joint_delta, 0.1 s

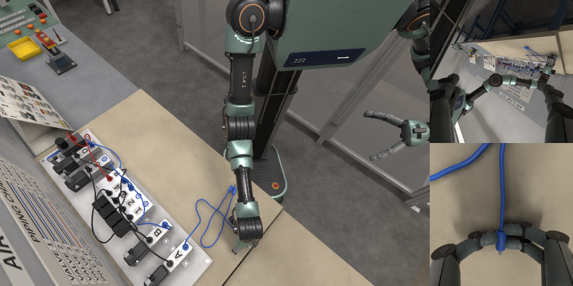R joints 24 3 54 7 -76 -131, 541 -250 818, 4 6 -100, -62 79 3, 6, tips 0 -13 128, 12 10 129, -12 11 130. L joints -14 50 115 -63 86 27, 301 189 1131, -23 -91 -34, 93 -10 -36, 126, tips 0 75 145, 12 -74 147, -12 -74 147. Torso joints 878. Base. Camera 653 -400 1780, -50 8 -86, 12 99 2

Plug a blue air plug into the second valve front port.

R492501517497495499494t500516489i500486493m500484491 L501499500499500501500 B500500500
